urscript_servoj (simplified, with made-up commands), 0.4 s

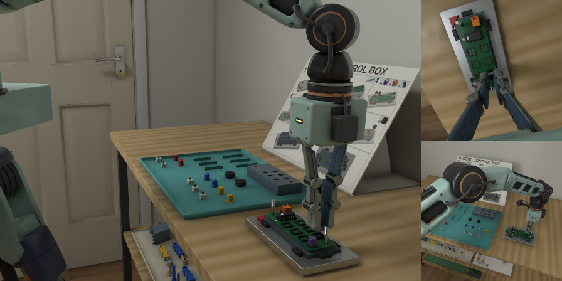R joints -8 67 -16 55 17 61 45, 691 2 64, 0 0 -100, 79 61 0, 11. Torso joints 398. Base. Camera 708 -655 338, -28 93 -24, 96 29 0
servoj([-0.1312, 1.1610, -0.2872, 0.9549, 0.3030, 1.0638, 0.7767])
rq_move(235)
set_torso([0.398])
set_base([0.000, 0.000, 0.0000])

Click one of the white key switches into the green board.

servoj([-0.1311, 1.1771, -0.2845, 0.9516, 0.3049, 1.0497, 0.7777])
rq_move(255)
set_base([0.000, 0.000, 0.0001])
